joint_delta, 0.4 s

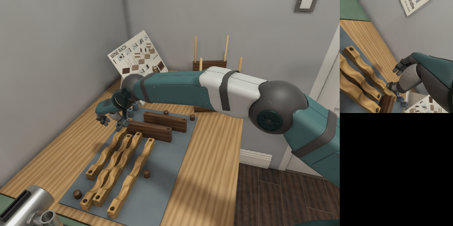R joints -59 56 50 29 -23, 467 680 917, 29 3 -96, 22 97 10, 33, tips 15 23 124, 21 71 125, 4 71 125. Torso joints 527. Base. Camera -116 427 1403, 80 6 -60, 5 -100 -3

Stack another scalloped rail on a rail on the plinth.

R498653316542503500t500500499i500500500m500500501 B500500500
